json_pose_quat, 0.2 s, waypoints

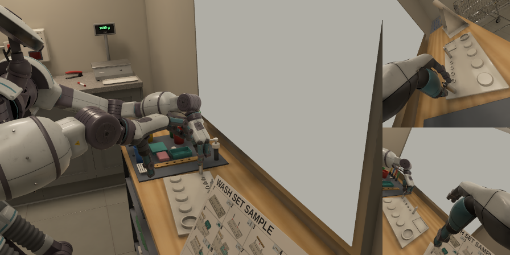R 568 -373 349, 39 25 -88, 75 46 47, 119, tips 21 -14 152, 30 130 154, 6 130 155. L 747 82 85, 1 -2 -100, -27 96 -3, 1, tips 9 -44 154, 35 -75 155, 9 -55 87. Base. Camera 488 -1261 762, 16 92 -36, 98 -19 -5
{"right": {"position": [0.568, -0.373, 0.349], "rotation": [0.113, 0.473, 0.848, 0.212], "gripper": 0.119, "thumb": [0.021, -0.014, 0.152], "index": [0.030, 0.130, 0.154], "middle": [0.006, 0.130, 0.155]}, "left": {"position": [0.747, 0.082, 0.085], "rotation": [0.006, -0.137, 0.990, -0.013], "gripper": 0.001, "thumb": [0.009, -0.044, 0.154], "index": [0.035, -0.075, 0.155], "middle": [0.009, -0.055, 0.087]}, "base": [0.000, 0.000, 0.000]}

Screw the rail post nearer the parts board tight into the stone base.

{"left": {"gripper": 0.009, "thumb": [0.023, -0.038, 0.154], "index": [0.023, -0.080, 0.155], "middle": [0.009, -0.055, 0.086]}}
